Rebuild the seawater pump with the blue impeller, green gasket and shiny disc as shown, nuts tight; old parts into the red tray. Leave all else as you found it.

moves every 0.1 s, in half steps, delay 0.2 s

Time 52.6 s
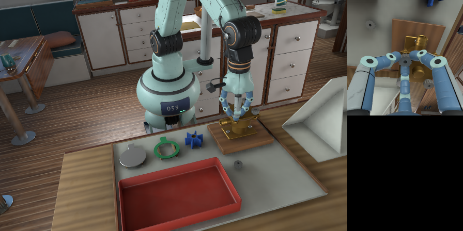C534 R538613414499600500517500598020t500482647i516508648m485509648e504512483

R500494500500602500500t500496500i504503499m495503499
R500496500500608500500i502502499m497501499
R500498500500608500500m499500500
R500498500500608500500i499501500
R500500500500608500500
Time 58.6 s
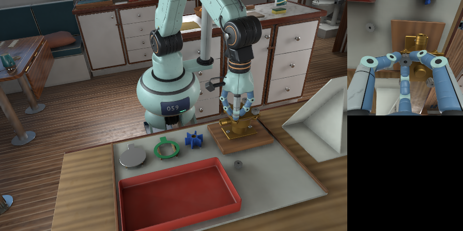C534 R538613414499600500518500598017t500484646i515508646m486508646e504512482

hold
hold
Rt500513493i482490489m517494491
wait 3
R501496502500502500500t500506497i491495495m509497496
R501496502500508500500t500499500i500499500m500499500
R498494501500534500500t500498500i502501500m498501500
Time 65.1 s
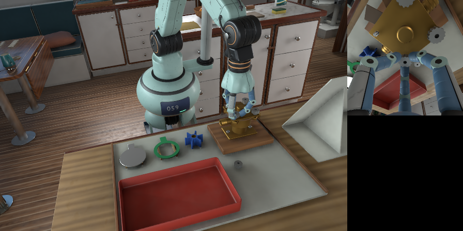C534 R538613414499600500558500418017t500484646i514508646m485508646e504512483

R501498497500384500500
R502498499500384500500
R502498499500384500500
R502498499500384500500
R502496499499382498500
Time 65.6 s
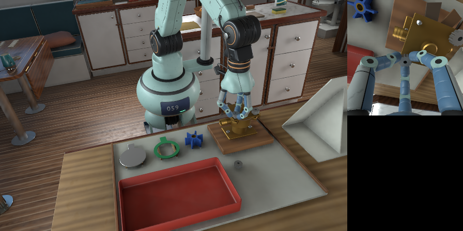C534 R538613414500600500599500515017t500484646i515508646m485509646e504512483

R502496499499384498500
R502496499500400500500
R500498500500418500500
R500498500500452500500i482493490
R501500502500482500500
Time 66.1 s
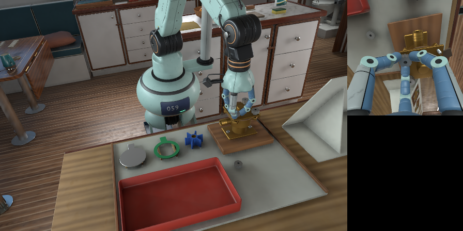C534 R538612414500600500536500593017t500484646i515508646m485509646e504512483

hold
R500500500
R500498500
R500488500
R502478499499502498500
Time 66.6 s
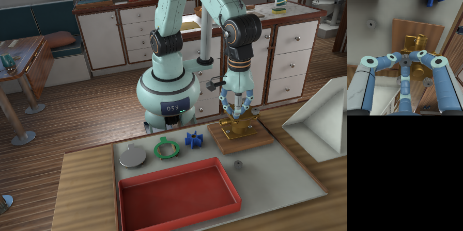C534 R538612414499600500515500599017t500484646i515508646m485509646e504512483

R500474488500510500500
R500474475500522500500
R502484458500546500500
R501496449500570500500i482493491m518490490
R501502449500590500500
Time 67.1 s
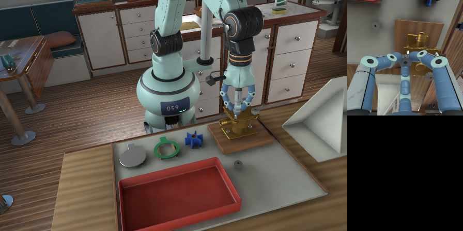C534 R538607411500600500523500597017t500484645i515509646m485509646e503511483

R502502453500602500500
R502502458500606500500
R500506459500606500500
R501510461501608502500
R501514461501608502500
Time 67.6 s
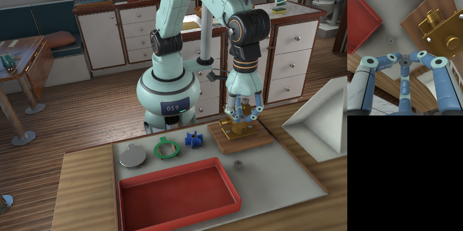C534 R539606398500600500588500548017t500485645i514509646m484509647e506518474

R502516462498606501500
R501520465498608501500
R500524468500608500500
R501528470500608500500
R501532472500608500500
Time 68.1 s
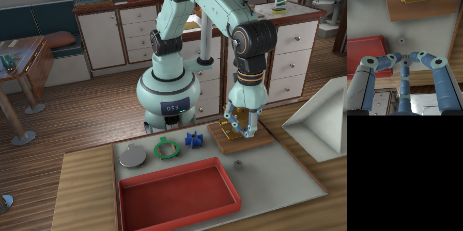C534 R539610388499600500588501452017t500485645i514509646m484509647e508527465

R500534475498608501500m519491490
R499534478498608501500
R500534479499606498500
R500542479499606498500
R502548478500602500500m520491489
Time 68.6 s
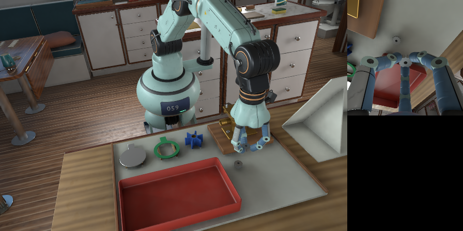C534 R539619380499600500505500400017t500485645i514509646m484509647e510535459

R502554478500584500500
R500560479498558501500
R498560488498530501500
R500554496
R500538500
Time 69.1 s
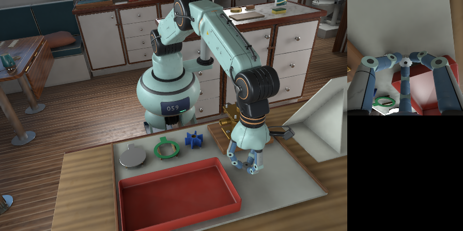C534 R539632375500600500431500428017t500485645i514510646m485509647e511545453

R500522500
R500510500500500500500
hold
hold
Rt500506497i491496496m510496495
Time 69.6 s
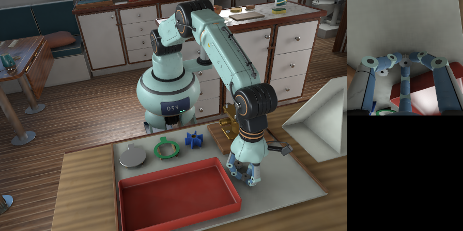C534 R539641374500600500428500431017t500485645i514509646m485509647e512549451

Rt500501500i499500500m501500500
Rt500498500i502501500m498501500
R500502500t500496500i504502500m497502500
R500492500t500492500i507504500m494503500
R500476500t500491501i507503500m494503500
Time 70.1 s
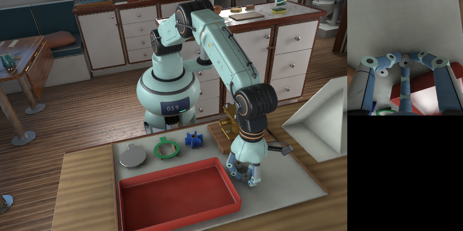C534 R539641374500600500428500431021t500483646i516510647m483510647e512549451

R500450504t500494501i505502500m496502500
R504428511500506500500i502500500
R509412525500522500500
R514410538500540500500
R518412549500558500500
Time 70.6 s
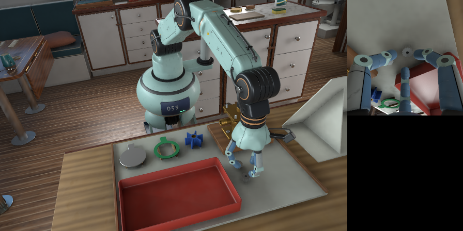C534 R540629376500600500425499434036t500475647i522513646m477513647e511544453

R521418559502572499500
R525436573503578501500
R531460586503578501500
R533480594503578501500
R533492594502572499500
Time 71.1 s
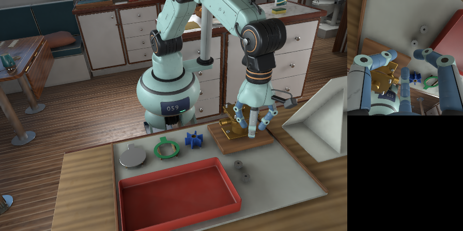C534 R545608392500600499401500489036t500474647i522513646m477513647e510527466

R530498587500556500500
R525500573501536502500
R517500552503520501500
R513500532
R506500515
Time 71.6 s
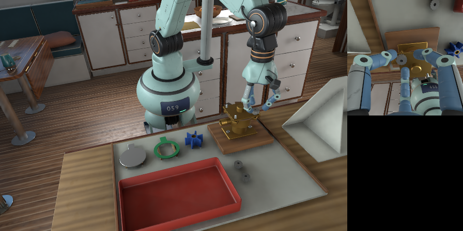C534 R554607415499600499408500539036t500474647i522513646m477513647e510514482

hold
hold
hold
R500508500
R500516500
R500524500
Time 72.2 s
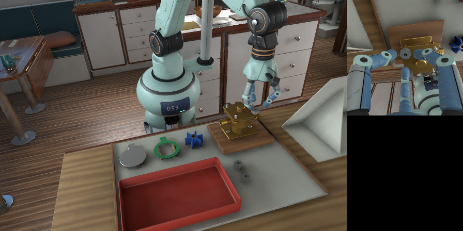C534 R555607418500600500409500540036t500474647i522513646m477513647e510513484

R500528500499500498500
R500524500
R500516500
R500508500
hold
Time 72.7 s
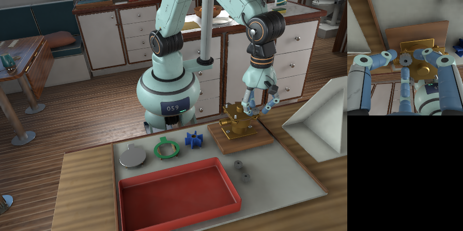C534 R555613418500600500409500540036t500474647i522513646m477513647e510514482

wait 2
Rt500512500i490494500m511494500
R500500500500498500500
R500500500500496500500t500508500i492496500m508495500
R500500500500494500500t500503498i495497497m506497497
R500500500500490500500t500508495i489494493m512493492
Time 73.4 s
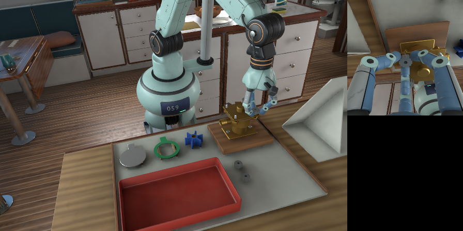C534 R555614418500600500408500539020t500483647i516509647m484510648e511514482

R500500500500480500500t500513492i483490489m518490488
R500500500500454500500t500513493
R500498500500428500500t500510495i487492493m515493492
R500498500500406500500t500508497i490493495m512495494
R499498498499390498500i489492494m513495494
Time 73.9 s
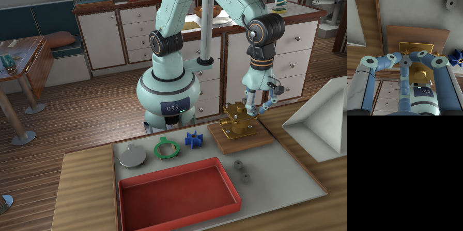C534 R555614418500600500402500521018t500484645i515509646m485508646e511514482

R499498498499384498500t500510495i487491492m515494492
R499498498497382499500t500512494i486490492m517493491
R502498499498384501500i485490491m518493490
R501498497500384500500
R501498497500384500500
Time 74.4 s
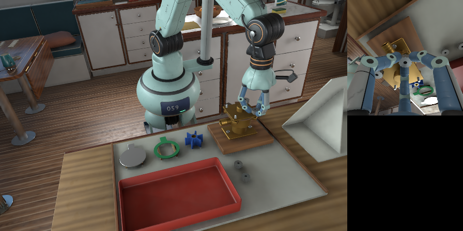C534 R555614418500600500438500422018t500484646i515508646m484508646e510514482

R501498497499384498500
R502498499499384498500
R501498497500382500500
R502498499500382500500
R502498499499382498500
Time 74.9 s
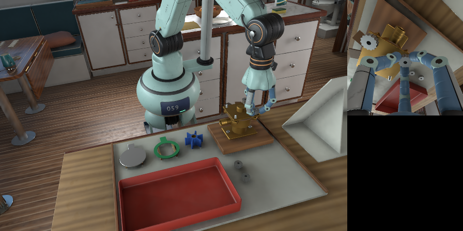C534 R554614418500600500540500408018t500484646i515508646m485508646e510514482

R502498499499384498500
R502498499497382499500
R502498499497382499500
R502498499500384500500t500513493m517494491
R502498499500382500500
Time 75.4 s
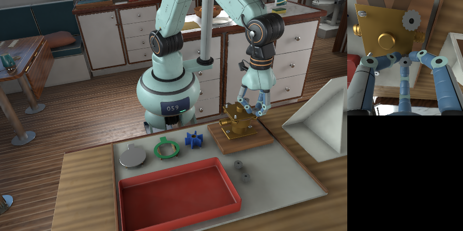C534 R554614418500600500600500494018t500483646i515508646m485508646e510514482

R502498499500382500500
R503498501499382498500
R503498501499386498500
R501498502497398499500
R501498502498416501500
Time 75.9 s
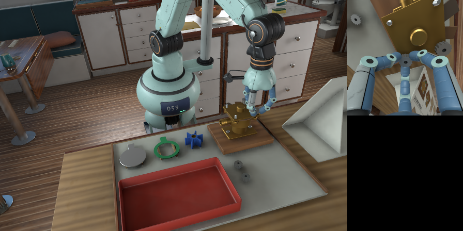C534 R554614418500600500551500586018t500484646i516508646m486508646e511514482

R500498500500450500500
R500498500
Rt500510495i486492492m513494493
R500498500500500500500t500508497i488493494m510495495
Rt500506498i491495496m508497497
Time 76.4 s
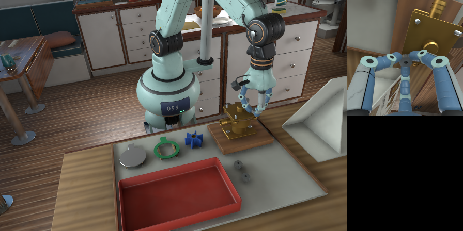C534 R555614418500600500503500600018t500484645i516508646m486509646e511514482

R500498500500502500500t500502499i497498499m503499499
R500498500500508500500t500499500i501500500m499500500
R501496502500534500500t500497500i503501500m498501500
R501494502500564500500t500496499i504502499m496502499
R500492500500588500500t500497499
R500492500500602500500
R500494500500608500500t500498501i501502501
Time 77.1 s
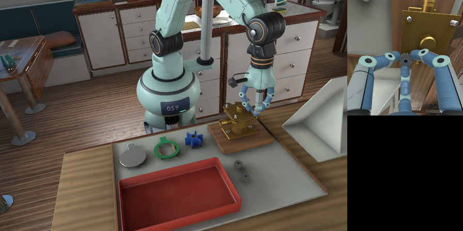C534 R555613418500600500528500596024t500480646i519509646m483510646e510514482

R500498500502610499500t500498501m498501501
R500500500502608499500t500498501
R500500500503608501500t500498500
R500500500501608502500
R500500500501610502500t500499500
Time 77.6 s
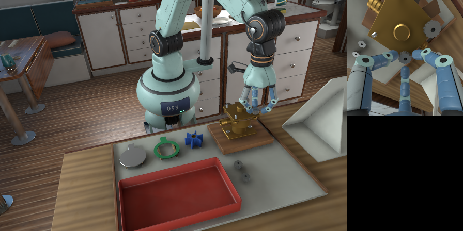C534 R555612418501600500596500529031t500477646i521512647m480512646e510514483

R500500500500610500500
R500500500500610500500
R498500501500610500500
R500500500500610500500
R500500500502612499500
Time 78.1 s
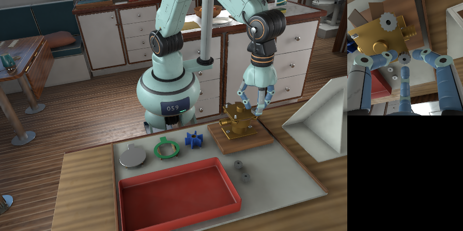C534 R555612418500600500575500433032t500476646i521512647m479512646e510514483

R500500500502610499500
R500500500500610500500
R500500500500610500500
R500500500500610500500
R500500500500610500500
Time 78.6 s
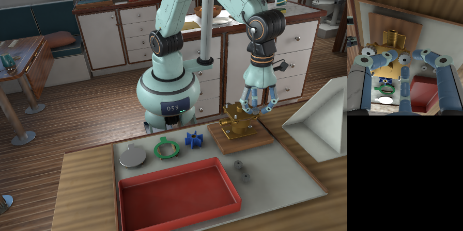C534 R555612418500600500482500402032t500476646i521512647m479512646e510514483

R500502500501608502500
R500502500501608502500
R500504500500610500500
R500506500500606500500
R500508500500596500500
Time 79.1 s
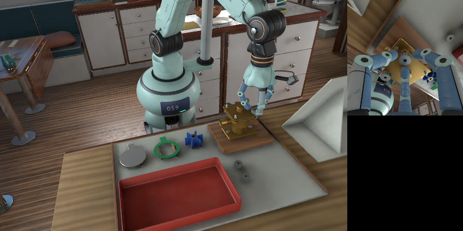C534 R555612418500600500406500465032t500476646i521512647m479512646e510514482

R500506500500578500500
R500504500500546500500
R500500500500516500500
R500500500
hold
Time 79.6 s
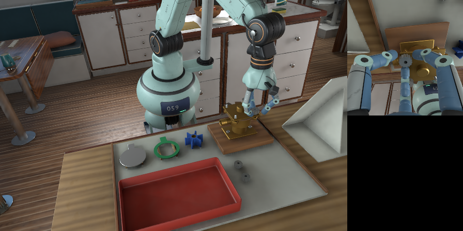C534 R555614418500600500408500540032t500476646i521512647m479512646e511514482

Rt500505500i495497500m505497500
Rt500503500i498499499m501499499
R500500500500498500500t500505498i492496497m507496497
R500500500500496500500t500504500i495498500m504498500
R500500500500494500500i497499501m502499501
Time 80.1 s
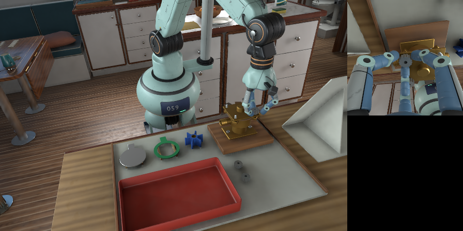C534 R555614418500600500409500540026t500479646i518510646m482510646e511514482

R500500500500488500500i502501501m497502501
R500500500500478500500t500499500i498499499m501499499
R500500500500456500500t500505498i491495496m508495496
R500500500500430500500t500510495i485491492m515491493
R500500500499406498500t500513494i483490490m518491491
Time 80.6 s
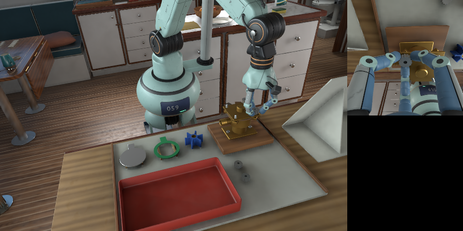C534 R555614418500600500404500527022t500482646i516510647m483510646e511514482

R500500500499390498500t500511495i486491492m516493493
R500500500500386500500t500512494i485491491m517492491
R500500500500382500500
R500500500500382500500
R500498500499384498500
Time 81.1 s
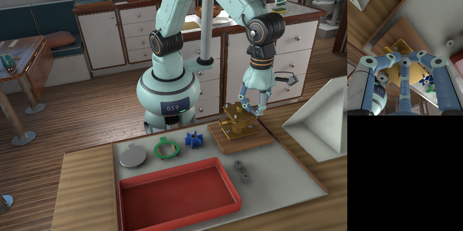C534 R555614418500600500422500438018t500483646i514508646m485508646e511514482

R500498500499384498500
R500500500500382500500
R499500498498384501500
R499498498499384498500
R501498497499382498500
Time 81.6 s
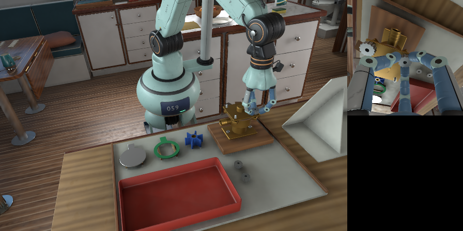C534 R555614418500600500519500402018t500483646i514507646m485508646e511514482

R501500497500382500500
R501498497500382500500
R501498497500384500500
R501500497497384499500
R502498499497382499500
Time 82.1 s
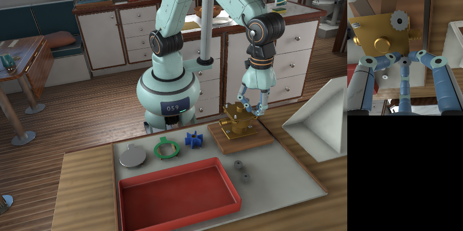C534 R554614418500600500596500472018t500483646i515507646m485508645e511514482

R502498499500382500500i483493491m515491491
R502500499500384500500
R502498499499382498500
R502498499499384498500
R502498499500398500500
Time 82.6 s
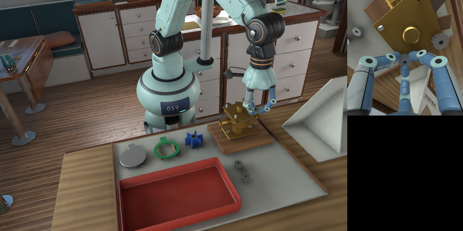C534 R554614418500600500569500573018t500483646i515507646m485508645e510514482

R502498499498418501500
R502500499499450498500
hold
R502498499500498500500
hold
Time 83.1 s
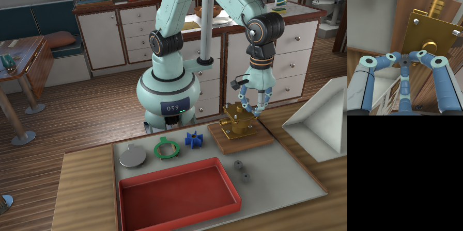C534 R554614418500600500503500600018t500483645i515507646m485508645e510514482

Rt500509496i487494494m512492494
R502498499500502500500t500503499i495498498m504497498
R502498499500510500500t500499500i501500500m499501500
R503498501500536500500t500497500i503501500m497502500
R503494501500564500500t500496500i503502500m496502500
R500492500500588500500m497501500
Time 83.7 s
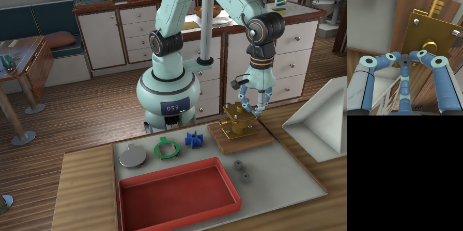C534 R554613418500600500506500600020t500482646i516508646m484509646e510514482

R500492500500602500500i500502499
R500496500500608500500t500499500i501502500
R500498500503608501500t500498500i502502500m499501500
R500500500503610501500m498501500
R500500500500610500500
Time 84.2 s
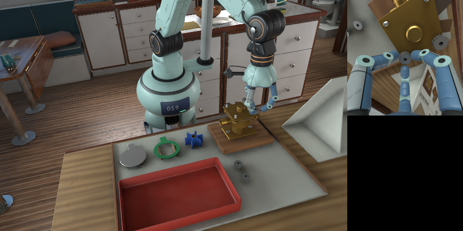C534 R555612418500600499576500565027t500478646i519510646m481511646e510513483

R500500500500610500500
R500500500500608500500t500499501m499501501
R500500500500610500500
R500500500502610499500
R500500500502610499500
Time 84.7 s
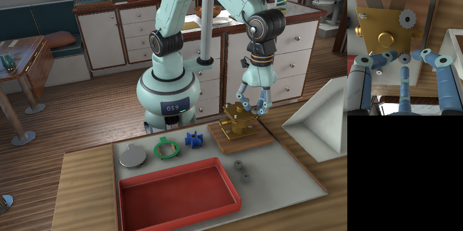C534 R555612418500600500595500469031t500476646i520512646m479512646e510514483

R500500500501610502500
R500500500501608502500
R500500500500610500500
R500500500500610500500
R500500500500610500500
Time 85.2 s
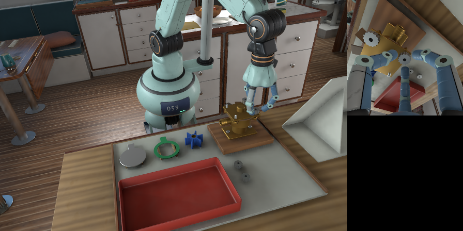C534 R555612418500600500522500403033t500476647i521512646m478512647e510514483

R500500500500610500500
R500500500500610500500
R500500500500608500500
R500502500500608500500
R500506500500610500500
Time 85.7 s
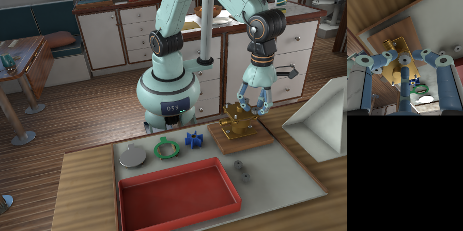C534 R555612418500600500427500431033t500476647i521512646m478512647e510514483

R500508500500606500500
R500506500500594500500
R500506500500578500500
R500504500500546500500
R500500500500516500500
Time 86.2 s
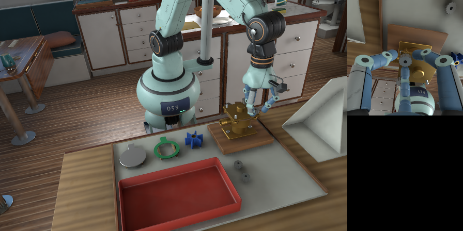C534 R555613418500600500402500521033t500476647i521512646m478512647e510514482

hold
R500500500500500500500
Rt500507500i495497500m506497500
Rt500503499i499499499m502499499
R500500500500498500500t500507497i493496497m508495496
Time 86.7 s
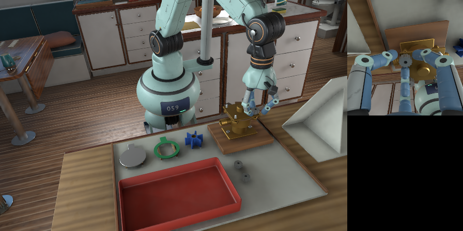C534 R555613418500600500409500541032t500476647i520512646m479512647e510514482

R500500500500496500500t500505500i496498500m505497500
R500500500500494500500t500503501i498499501m500500501
R500500500500488500500t500498501i501501501m499500500
R500500500500478500500t500503498i494497497m507496496
R500502500500454500500t500508495i488493493m514493492
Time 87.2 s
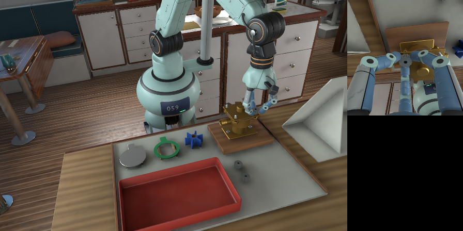C534 R555613418500600500407500538022t500483647i516510646m483510647e510514482

R500500500500430500500t500505497i492495496m509495496
R500498500500406500500t500505497i492494496m509496496
R500498500499390498500t500507497i491493495m511495495
R502498499499386498500t500509496i489492494m513494494
R500498500500384500500t500510496i488491493m514493493
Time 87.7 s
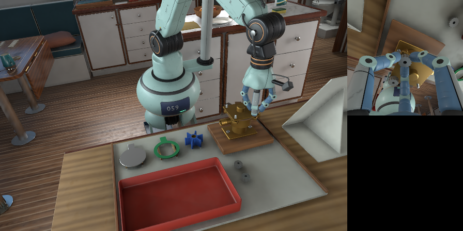C534 R554613418500600500403500477019t500483645i515509645m484508645e511514482

R500498500500382500500t500510495i487491492m515493492
R500498500499382498500
R500498500499384498500
R500498500500384500500
R502498499500384500500
